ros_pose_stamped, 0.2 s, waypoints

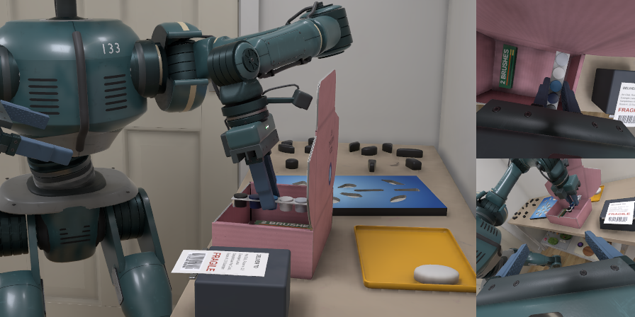R 439 -97 216, -19 91 -38, 97 11 -23, 110. L 485 215 105, 16 22 -96, 79 -61 -1, 23. Base. Camera 1388 -214 411, -90 37 -24, 38 92 0
right_pose: {position: {x: 0.4395, y: -0.0970, z: 0.2156}, orientation: {x: -0.599, y: -0.574, z: -0.295, w: 0.473}}
right_gripper: {position: 0.1100}
left_pose: {position: {x: 0.4853, y: 0.2153, z: 0.1050}, orientation: {x: -0.890, y: -0.434, z: -0.122, w: 0.063}}
left_gripper: {position: 0.0229}
base: {forward: 0.0000, left: 0.0000, turn_left: 0.000}

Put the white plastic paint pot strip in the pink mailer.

right_pose: {position: {x: 0.4395, y: -0.0970, z: 0.2158}, orientation: {x: -0.599, y: -0.574, z: -0.295, w: 0.473}}
left_pose: {position: {x: 0.4862, y: 0.2149, z: 0.0980}, orientation: {x: -0.890, y: -0.434, z: -0.123, w: 0.063}}
left_gripper: {position: 0.0204}
base: {forward: 0.0000, left: -0.0001, turn_left: 0.000}
